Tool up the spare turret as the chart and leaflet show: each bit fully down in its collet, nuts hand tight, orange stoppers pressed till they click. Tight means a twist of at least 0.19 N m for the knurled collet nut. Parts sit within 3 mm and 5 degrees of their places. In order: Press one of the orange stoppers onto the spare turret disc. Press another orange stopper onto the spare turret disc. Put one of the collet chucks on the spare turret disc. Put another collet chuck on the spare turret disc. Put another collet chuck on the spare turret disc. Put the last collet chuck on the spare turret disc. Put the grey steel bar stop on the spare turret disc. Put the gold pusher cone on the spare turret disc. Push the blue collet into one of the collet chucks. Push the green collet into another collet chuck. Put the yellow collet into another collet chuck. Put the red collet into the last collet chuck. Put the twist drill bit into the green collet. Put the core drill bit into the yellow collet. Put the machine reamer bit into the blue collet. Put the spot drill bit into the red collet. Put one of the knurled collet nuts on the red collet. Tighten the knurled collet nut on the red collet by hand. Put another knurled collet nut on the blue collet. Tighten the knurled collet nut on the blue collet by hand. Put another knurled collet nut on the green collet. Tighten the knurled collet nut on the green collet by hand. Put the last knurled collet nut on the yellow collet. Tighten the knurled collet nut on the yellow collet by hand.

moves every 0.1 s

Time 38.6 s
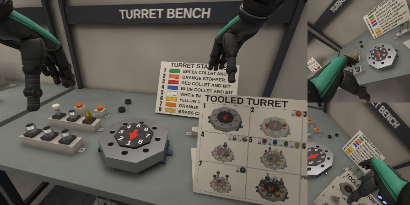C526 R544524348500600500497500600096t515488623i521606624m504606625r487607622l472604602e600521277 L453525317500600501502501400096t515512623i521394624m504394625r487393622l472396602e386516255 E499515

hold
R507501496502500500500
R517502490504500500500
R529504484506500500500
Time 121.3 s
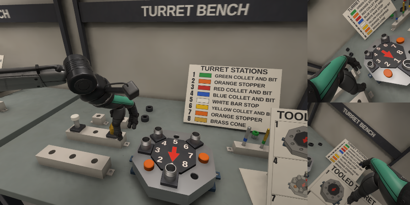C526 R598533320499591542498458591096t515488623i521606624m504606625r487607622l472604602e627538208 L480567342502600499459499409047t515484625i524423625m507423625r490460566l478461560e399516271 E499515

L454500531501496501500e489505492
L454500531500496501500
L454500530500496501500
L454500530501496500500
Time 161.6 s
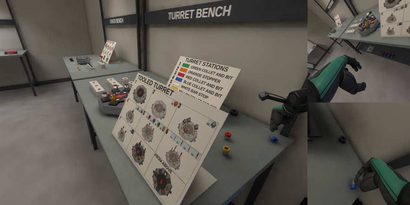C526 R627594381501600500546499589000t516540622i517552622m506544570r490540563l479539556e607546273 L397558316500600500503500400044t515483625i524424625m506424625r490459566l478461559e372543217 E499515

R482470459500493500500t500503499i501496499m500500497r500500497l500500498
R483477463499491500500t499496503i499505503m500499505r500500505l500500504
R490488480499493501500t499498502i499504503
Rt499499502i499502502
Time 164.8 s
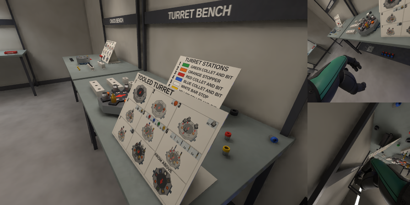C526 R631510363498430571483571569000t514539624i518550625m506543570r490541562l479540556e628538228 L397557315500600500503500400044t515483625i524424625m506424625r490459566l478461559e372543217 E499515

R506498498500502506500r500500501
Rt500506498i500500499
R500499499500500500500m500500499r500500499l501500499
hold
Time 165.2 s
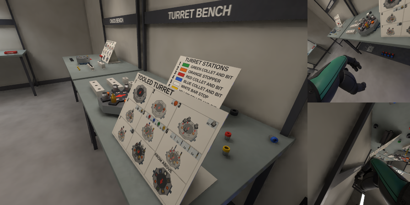C526 R634510362505430571479569569000t514539624i518550625m506543571r490541563l478540557e629537227 L397557315500600500503500400044t515483625i524424625m506424625r490459566l478461559e372543217 E499515

Rm500500498r500500498
Rt500505499l500500499
R502500499500501503500i500501500
R507499497500502509500
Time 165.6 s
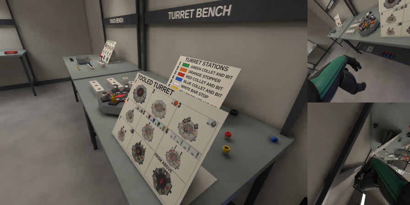C526 R634510361508430571477568569000t514539624i518550625m506543569r490541561l479540555e628537227 L397557315500600500503500400044t515483625i524424625m506424625r490459566l478461559e372543217 E499515

R514499494500503515500t500504498
R519500492500505522500i500502500
R523502489499507528500m500500501r500500501l500500501
R526506486498508534500i500501500
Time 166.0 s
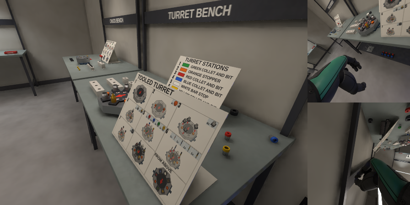C526 R644511358536439570461558571000t514539623i518550625m506543569r490541561l479540556e629535224 L397557315500600500503500400044t515483625i524424625m506424625r490459566l478461559e372543217 E499515

R528511483498509539500m500501500r499500500l501500500e500494486
R528516479499510543500l500500499e500497486
R525522476498511547500m500500499r500501499
R519529474497512550500
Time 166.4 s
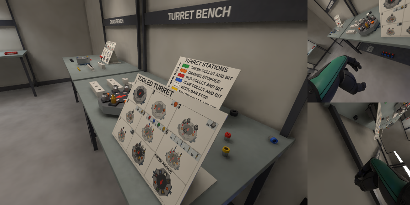C526 R655519350570471565444533576000t514539623i518549625m506544569r490541561l478540555e628533218 L397558316500600500503500400044t515483625i524424625m506424625r490459566l478461559e372543217 E499515

R512535472495513552500
R503538470494514552500
R493539468493515552500
R484537466492516551500e495487484
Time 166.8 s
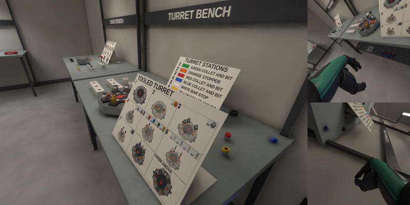C526 R657539335577543546451494587000t514539623i518549625m506544568r490542561l478540555e627529210 L397558316500600500503500400044t515483625i524424625m506424625r490459566l478461559e372543217 E499515

R475534465490516549500e494485483
R468531466489515545500i500502500e495489487
R465525467489514541500e495490487
R464520468488513538500e495490489
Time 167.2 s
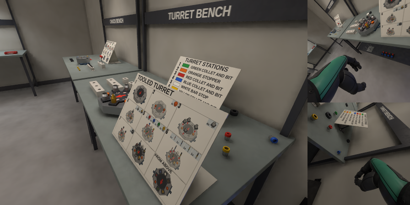C526 R642553320542588523478486597000t514539623i518550625m506544568r490542561l478540555e625524204 L397557316500600500503500400044t515483625i524424625m506424625r490459566l478461559e372543217 E499515

R464515470488511533500e495491491
R466510474488510528500e496493493
R471506479490508523500i500502500e497494495
R478503484492506517500i500502500e497495496
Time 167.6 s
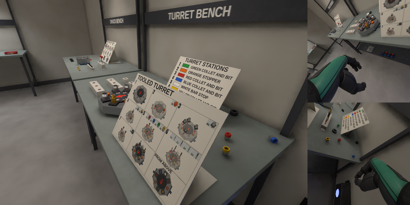C526 R627558309508600504495496600000t514539623i518550625m506544568r490542561l478540555e623521200 L397558316500600500503500400044t515483625i524424625m506424625r490459566l478461559e372543217 E499515

R485501488494504511500i500502500
R492500494496502506500i500502500
R497499498i500502500
Ri500502500
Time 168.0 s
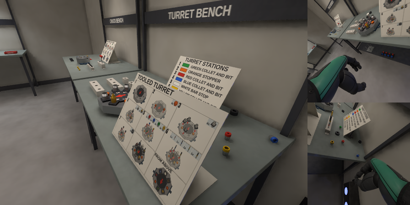C526 R624557306500600500498500600000t514539623i518550625m506544568r490542561l478540555e622519199 L397557316500600500503500400044t515483625i524424625m506424625r490459566l478461559e372543217 E499515

Ri500502500
Ri500502500
R501501502501499499500t500503499i500503500
R500504509501495497500t500495500i499510502m500500502r500499501l501500501
R500508516502491494500t500483500i499525503m500500504r500498503l501500503
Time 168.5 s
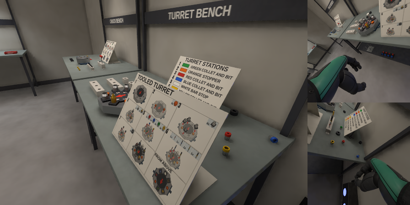C526 R624559309503600501493499600000t514537623i518552626m506543569r490541561l479540555e623520200 L397557316500600500503500400044t515483625i524424625m506424625r490459566l478461559e372543217 E499515

R500512523503488491500t500477500i498531502m500500506r500498504l500499504
R500514527504486489500t500482500i497525500
R500515528505484488500t500491500i498514498r500500502l500500502
R500515528505484488500t500499500i499502497
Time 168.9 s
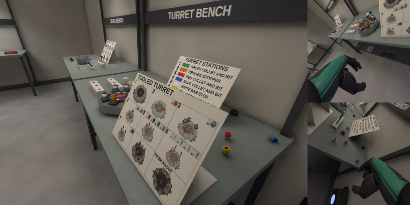C526 R625565320518598509472496596030t514516624i515579627m506543574r490539565l479539559e626524208 L397557316500600500503500400044t515483625i524424625m506424625r490459566l478461559e372543217 E499515

R500515527505484488500i500497498r500501501
R500514528505484488500t501502501
R500514528505484488500
R500514527504485488500i500499500
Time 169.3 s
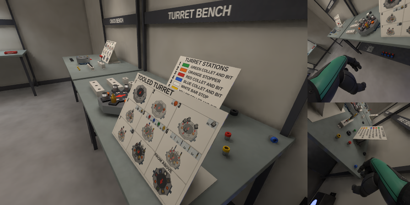C526 R625570332531593521450497587027t515518624i515576626m506543574r490540566l479539560e628530218 L397557316500600500503500400044t515483625i524424625m506424625r490459566l478461559e372543217 E499515

R500513527504485488500t500501500i500499500
R501513527505485489500
R501513527508484491500
R502513527510484492500t500501500i499499499
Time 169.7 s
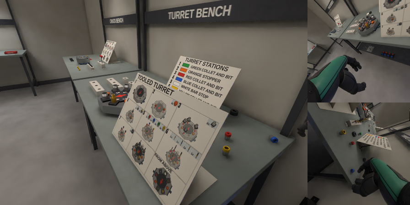C526 R626576344537585536432498573026t515519624i515575626m506543574r490540566l479539560e629536226 L397557316500600500503500400044t515483625i524424625m506424625r490459566l478461559e372543217 E499515

R502512527511484493500
R502512527511485493500
R502512527511485493500
R502511526510484493500
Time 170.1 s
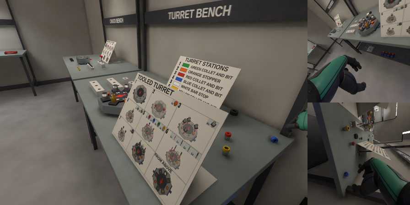C526 R627580356535575557417496556024t515520624i515574625m506543574r490540566l479539560e628542233 L397557316500600500503500400044t515483625i524424625m506424625r490459566l478461559e372543217 E499515

R502510525510484493500
R502509522511484493500
R502509519511484493500
R502510517511484494500
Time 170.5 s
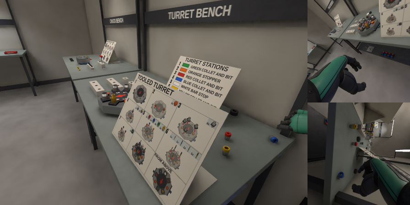C526 R627583365528563572408497538024t515520624i515574625m506543574r490540566l479539560e626549241 L397557316500600500503500400044t515483625i524424625m506424625r490459566l478461559e372543217 E499515

R503514520510485494500
R503518521509487495500
R502522518507490497500
R501521511505494498500
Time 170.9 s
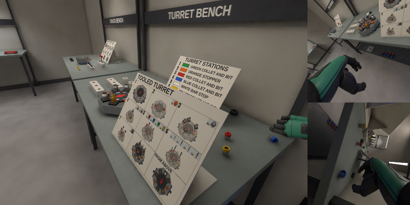C526 R628590374517552584402499520024t515520624i515574625m506543574r490540566l479539560e620558251 L397557316500600500503500400044t515483625i524424625m506424625r490459566l478461559e372543217 E499515

R500513505
R500503501501499499500
hold
hold
